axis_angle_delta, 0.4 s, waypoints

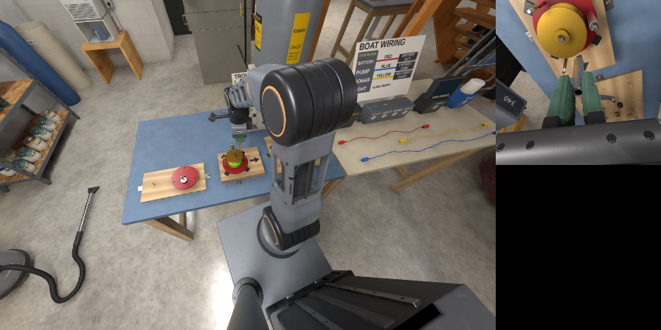R 439 0 1019, 0 -1 -100, 94 -33 0, 13. Base. Head -22 58. Camera 4 141 1536, 49 -20 -85, -37 -93 0

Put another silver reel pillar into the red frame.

position: -1.6 8.5 0.8; rotation: 0.88 0.38 0.30 0.4; gripper: 0.0
base: 0.0 0.0 0.0
